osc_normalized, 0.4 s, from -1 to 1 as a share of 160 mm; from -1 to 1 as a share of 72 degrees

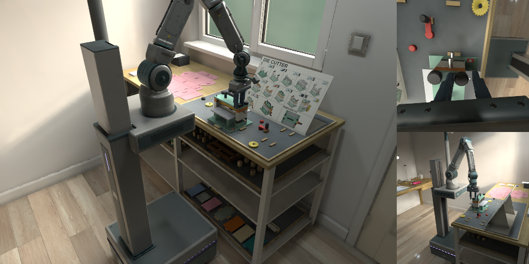R 401 -162 154, -1 -1 -100, -99 -12 1, 34. Base. Camera -490 -985 738, 53 67 -52, 78 -63 -2

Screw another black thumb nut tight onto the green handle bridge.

[0.000, 0.001, 0.000, 0.010, 0.002, 0.668, 0.38, 0.000, 0.000, 0.000]
